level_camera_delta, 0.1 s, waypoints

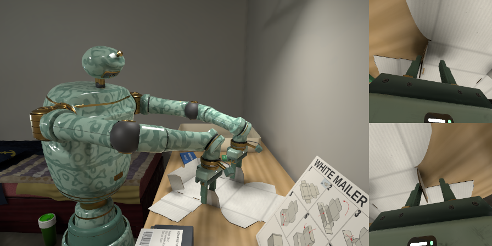R 78 451 769, -5 100 4, -59 0 -81, 45. L 217 453 962, -6 100 5, -59 0 -80, 45. Base. Camera 502, 0 23 97, 100 1 0

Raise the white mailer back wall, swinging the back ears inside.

R500501499500500500500 L500500499500500500500 B500500500
